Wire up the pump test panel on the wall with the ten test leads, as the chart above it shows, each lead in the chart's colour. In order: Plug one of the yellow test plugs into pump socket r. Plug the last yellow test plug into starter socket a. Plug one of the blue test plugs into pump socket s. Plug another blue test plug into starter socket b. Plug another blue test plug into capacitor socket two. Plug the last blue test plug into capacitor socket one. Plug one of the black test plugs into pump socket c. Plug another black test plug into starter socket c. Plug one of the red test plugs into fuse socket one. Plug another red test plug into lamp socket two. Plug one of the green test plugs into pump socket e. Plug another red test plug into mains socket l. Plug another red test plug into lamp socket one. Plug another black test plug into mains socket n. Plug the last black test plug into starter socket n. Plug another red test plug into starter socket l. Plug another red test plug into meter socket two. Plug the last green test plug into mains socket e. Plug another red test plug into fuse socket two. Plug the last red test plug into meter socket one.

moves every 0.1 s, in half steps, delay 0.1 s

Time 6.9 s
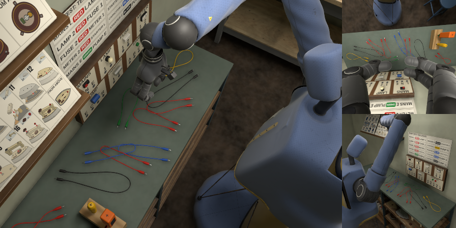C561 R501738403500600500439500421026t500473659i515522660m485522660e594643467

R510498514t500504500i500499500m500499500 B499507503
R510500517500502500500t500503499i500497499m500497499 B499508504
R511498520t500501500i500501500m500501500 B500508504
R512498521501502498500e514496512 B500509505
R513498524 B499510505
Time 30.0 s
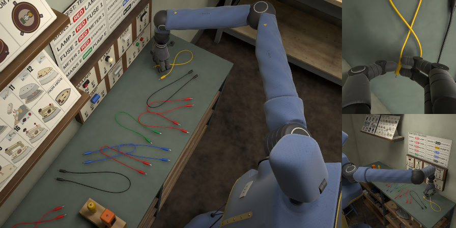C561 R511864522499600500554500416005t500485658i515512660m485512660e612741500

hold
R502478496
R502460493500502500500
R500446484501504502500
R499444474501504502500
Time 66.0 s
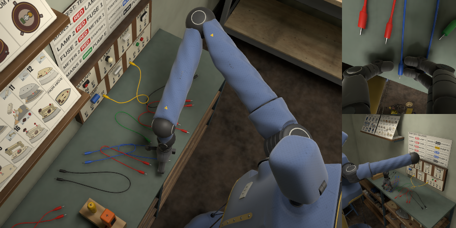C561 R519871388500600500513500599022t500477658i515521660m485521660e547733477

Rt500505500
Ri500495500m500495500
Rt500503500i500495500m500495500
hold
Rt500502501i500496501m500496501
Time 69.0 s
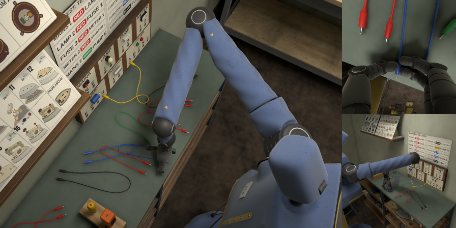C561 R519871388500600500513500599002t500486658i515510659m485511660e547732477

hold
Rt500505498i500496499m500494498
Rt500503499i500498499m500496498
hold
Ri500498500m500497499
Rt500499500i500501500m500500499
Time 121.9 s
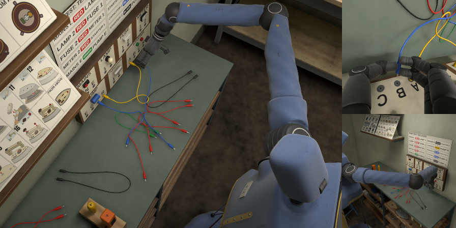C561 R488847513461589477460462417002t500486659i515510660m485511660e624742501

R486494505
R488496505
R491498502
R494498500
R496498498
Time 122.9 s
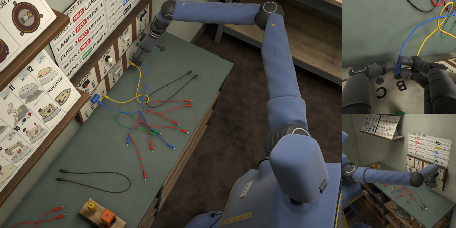C561 R484846515461589477460462417002t500486659i515510660m485511660e621741500

R499496498
R499494498t500509495i500493496m500491496
R500492500501502502500t500508496i500494497m500492497e497494500
R500488500503504503500t500507496m500493497e506496500
R498486501502506506500i500495497
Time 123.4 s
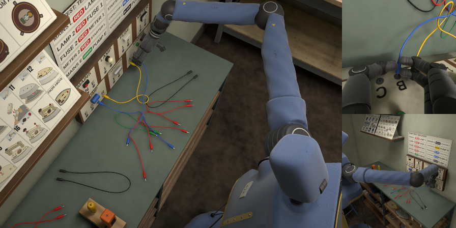C561 R484846515460589478460462417002t500486659i515509660m485511660e622740500

R497488503501506507500t500506496m500494497
R495486504502506509500i500495498
R495486504502506506500i500496498
R497488503503504503500t500506497m500494497
R496488501503502503500
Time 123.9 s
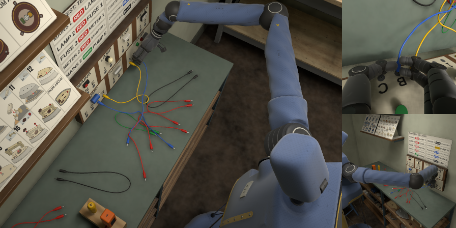C561 R484844516455588482457461418003t500485659i515509660m485512661e626742501

hold
R496490501
hold
hold
hold
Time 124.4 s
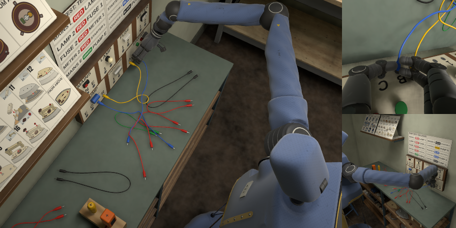C561 R483844517454587483457461418003t500485660i515509660m485511661e626742501

hold
hold
R497492500t500511493i500493496m500491495
R494492500t500517489i500488493m500486492
R493490501501500504500t500520486i500485491m500483490
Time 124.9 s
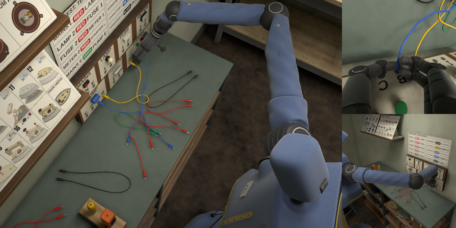C561 R483844517454587483457461418003t500485660i515509660m485511661e626742501

R491488502502502506500
R491488502505504509500t500521485
R491486502508506512500i500485491
R490486504509506516500m500483489
R490486504509506516500
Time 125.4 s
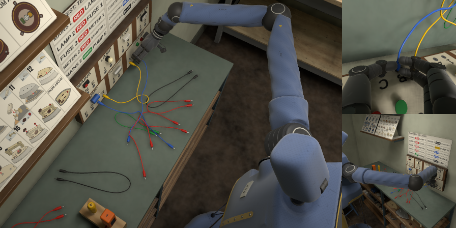C561 R483843517449585487456462419002t500485661i515508659m485510661e632744500

R491488502509506519500
R489488502509508519500
R490490501509506516500t500521485i500483491m500493497
R487490501507504515500
R487490501505502512500
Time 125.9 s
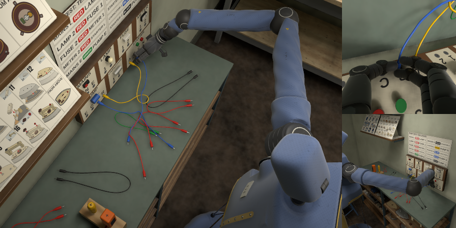C561 R482843518438578496457462419000t500486660i515510660m485499655e641749500

hold
R486490502
hold
R487490501
R494494500
R503496497
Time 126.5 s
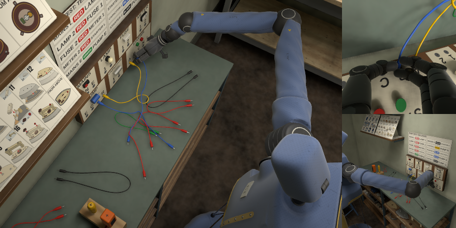C561 R482843518436577497457461419000t500486660i515510660m485498655e642749500

R505496496501500502500
hold
Rt500521485i500481491m500494497
hold
Ri500482490
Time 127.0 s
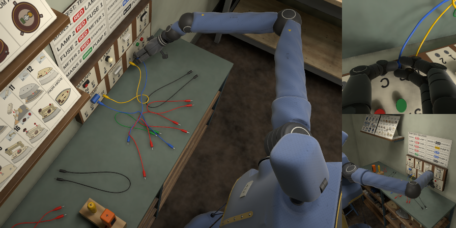C561 R482843518435576498457461419000t500487661i515510661m485499655e643750500

Rt500514489i500489493m500501499
Rt500501496i500502497m500514502
Rt500492498i500511499m500517503
Rt500489499i500512500m500515504
Rt500490500i500511501m500513503
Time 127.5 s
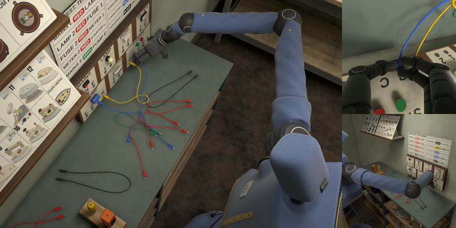C561 R482843517435576498457461418012t500481659i515518660m485513658e643750500

Rt500496500i500505501
Ri500501500
hold
hold
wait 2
R513482497
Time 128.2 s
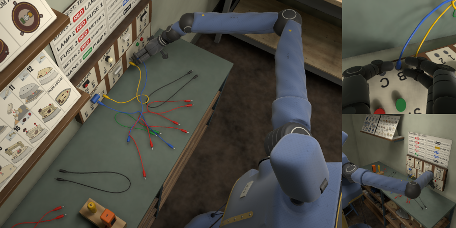C561 R483843517435576498457461418023t500477659i515522660m485521660e643750500

R529468493
R546458489
R554458482500498500500
R563462469506492498500
R563470450510484494500
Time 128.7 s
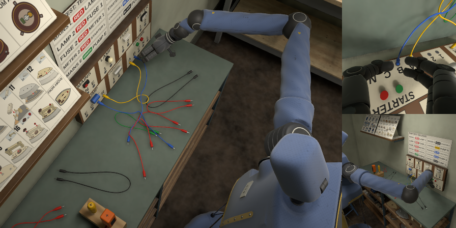C561 R494835514435576498459463417023t500477659i515522660m485521660e657752497

R546484428521466490500
R520500411529450485500
R503510400531440481500
R499512395530436479500e440470513
R502512392530434479500e435464514
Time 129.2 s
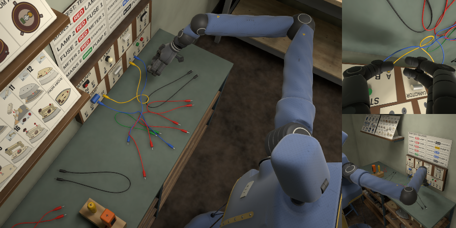C561 R501835492448585492496488401023t500477659i515522660m485521660e654750497

R505512393531434481500
R505514390531434481500
R502512390529436485500
R502512387528436486500e419462507
R504514385525434486500e415460506
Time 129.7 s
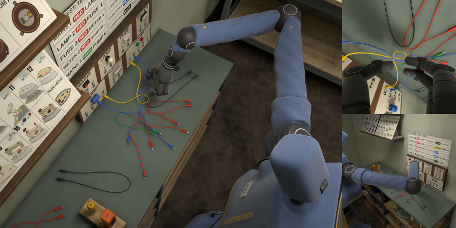C561 R503839464465593491553512416023t500477659i515522660m485521660e635741500

R502512387521434487500e405464501
R504514385519434486500e397464497
R505512387517436486500e389460491
R505512384517436483500e372458484
R504512385517436483500e361460475
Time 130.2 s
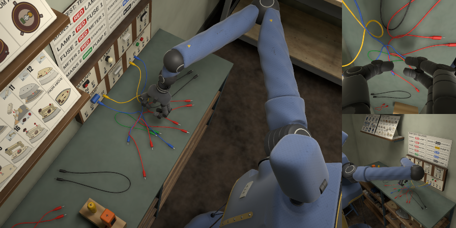C561 R504843434482598493592514463023t500477659i515522660m485521660e605730498

R503514388515438484500e362464466
R504514398512444487500e375470463
R505512411511448488500e386478461
R505516424508454491500e403488462
R503522436505464490500e419498467
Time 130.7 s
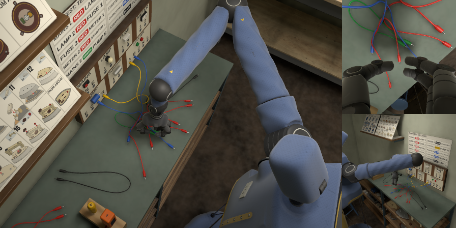C561 R505848410496600500599504514023t500477659i515522660m485521660e571721487

R503530458502476493500e443510478
R502534475499486496500
R501528489
R502518496500500500500
R502508499
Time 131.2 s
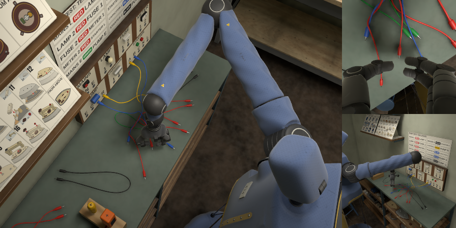C561 R506856404500600500596500526023t500477659i515522660m485521660e561725484

hold
hold
hold
R499510508504500502500
R496524520510502502500
R495532525513504502500
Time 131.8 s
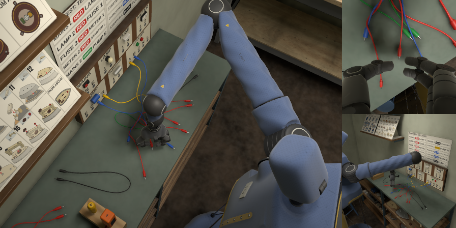C561 R505858405499600502597500526023t500477659i515522660m485521660e560726483

R495536525513504502500
R497536521511502504500
R498532513e490518498
R501528504504502502500
R502524499
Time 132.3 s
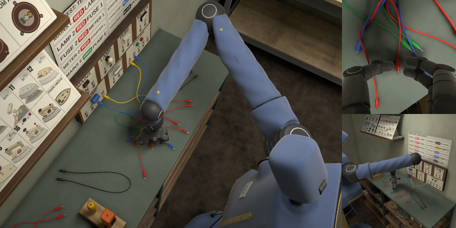C561 R504868411498599510597500524023t500477659i515522660m485521660e556731482

R500518497
R500512497
hold
Rm500501502
hold
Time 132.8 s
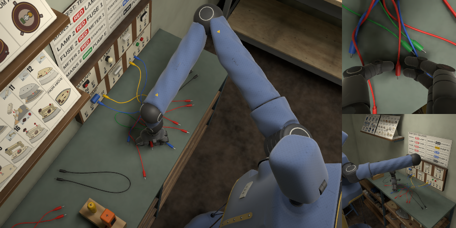C561 R504871411498599511597500523022t500477658i515522660m485521658e555732482

hold
Rm500502503
hold
Rm500502504
Rm500503504
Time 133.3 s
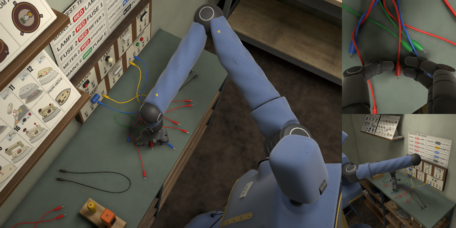C561 R504871411498599511597500523022t500477658i515522660m485521658e555732482

hold
R502500496m500503504
R502498493
R502500493m500504504
R502506493m500504504
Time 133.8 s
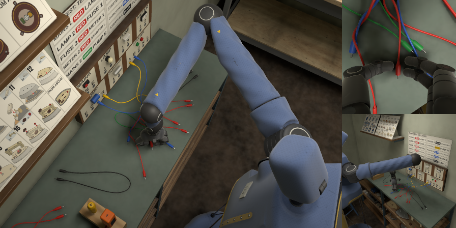C561 R504871411498599511597500523022t500477659i515522660m485521660e555732482

hold
R502506496
Rm500505504
hold
Rt500503500i500497500m500501504
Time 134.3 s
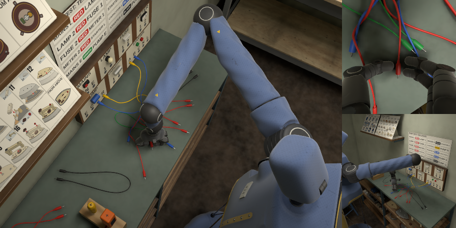C561 R504871411498599510597500523022t500477659i515522660m485521659e555732482

Rt500505500i500495500m500497502
Rt500505500i500495500m500496501
R502506496501500502500t500504500i500495500m500496501
Rt500503500i500495500m500496501
R500504497t500503500i500495500
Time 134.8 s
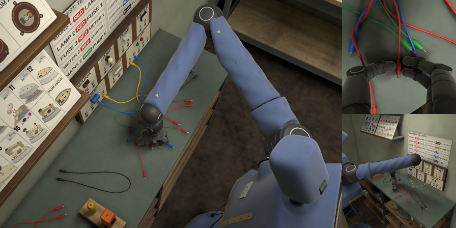C561 R504871411498599510597500524012t500482658i515516660m485517658e555733482

Rt500503500i500495500m500497502
Rt500498501i500495500m500502502
Ri500495500
Rt500499500i500499499m500501501
Rt500504499i500497498m500498501
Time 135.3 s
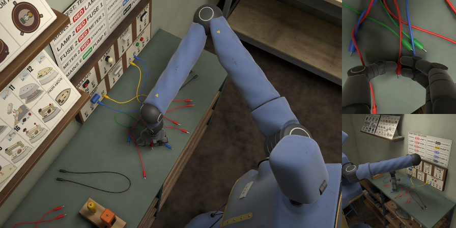C561 R504871411498599510597500524007t500483658i515510661m485515658e555733482

Rt500507497i500495497m500496500
Rt500508496i500495496m500495499
R500496497t500505498i500496498m500497500
R500488497t500502500i500498499m500499501
R500482497
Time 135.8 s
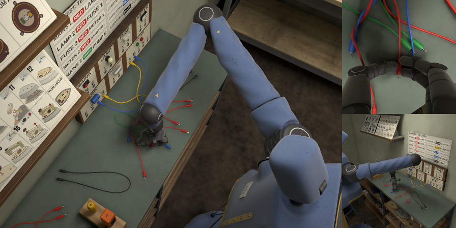C561 R504871411498599511597500523003t500486657i515510659m485514659e555732482

R503476497m500498500
R503470497t500503499i500497499
R500466497i500496498m500497499e514476504
R500474497t500504498m500496499
Ri500495498
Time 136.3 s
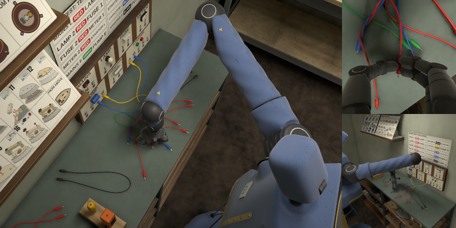C561 R504864411497599511597500524003t500486658i515510660m485514659e556727482

Rt500505497m500496498
Rt500506497i500494497m500495498
hold
hold
R500486497t500507496i500493496m500494497
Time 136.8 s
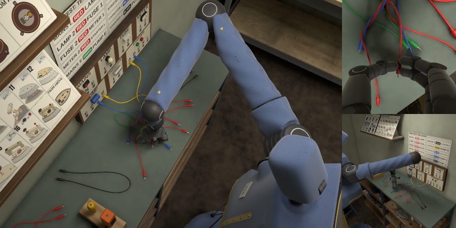C561 R504864411497599511597500523002t500486658i515510660m485513659e556727481

R497474497
R491468492499502498500t500508495i500492496
R483468486496502498500
R471472482494504500500
R463476479494506500500
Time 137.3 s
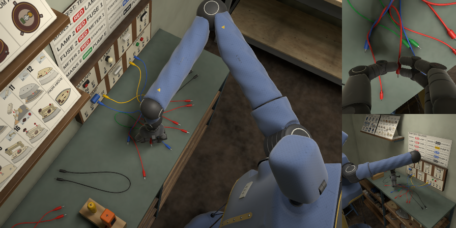C561 R501858409498600509597500522002t500486658i515509660m485512659e556724481

R456482474493506498500
R448484471493506498500
R444486469490508498500e473500484
R440486465489510499500e473500484
R436488463489510499500
